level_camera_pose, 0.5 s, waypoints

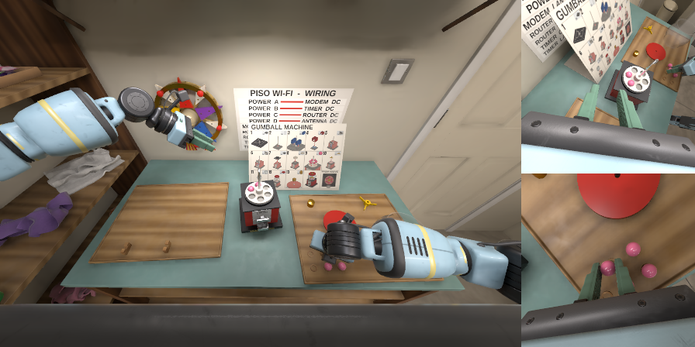R 214 584 240, 12 95 30, 91 1 -41, 23. L -165 322 469, 67 70 24, 34 0 -94, 30. Base. Head 0 44. Camera 627, 0 70 72, 100 0 0
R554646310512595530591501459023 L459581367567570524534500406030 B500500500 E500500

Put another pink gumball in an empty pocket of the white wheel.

R536625320512595530592501460018
